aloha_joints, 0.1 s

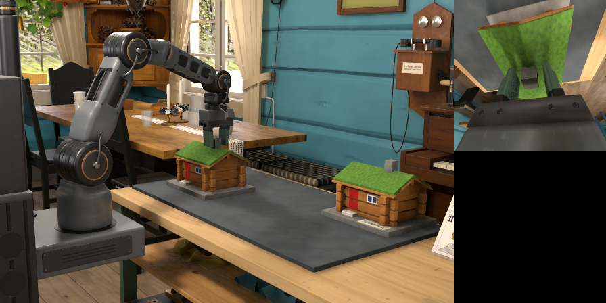R joints -10 21 92 0 67 -80, 525 78 166, 0 0 -100, -100 1 0, 45. Torso joints 447. Base. Camera -503 -1430 487, 57 80 -19, 82 -58 0
[-0.167, 0.368, 1.597, 0.000, 1.173, -1.399, 0.48, 0.447, 0.000, 0.000, 0.000]

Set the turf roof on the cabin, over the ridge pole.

[-0.167, 0.360, 1.584, 0.000, 1.194, -1.399, 0.63, 0.447, 0.000, 0.000, 0.000]
